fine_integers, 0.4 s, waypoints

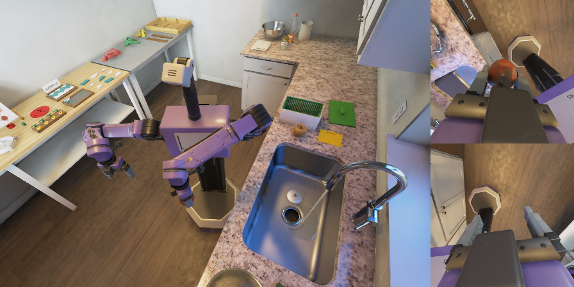R 322 -336 1160, 0 0 -100, 0 -100 0, 94. L 438 6 1197, 0 0 -100, -87 -50 0, 56. Base. Camera 774 201 1945, -64 -10 -76, -7 99 -7
32204,-33569,115965,-31394,-6,-29,9400,43811,609,119673,27163,-15749,46,5626,0,0,0

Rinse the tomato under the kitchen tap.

32356,-33404,115932,-31411,-9,-2,9400,43996,823,119673,27255,-15596,58,5126,31,1,1749
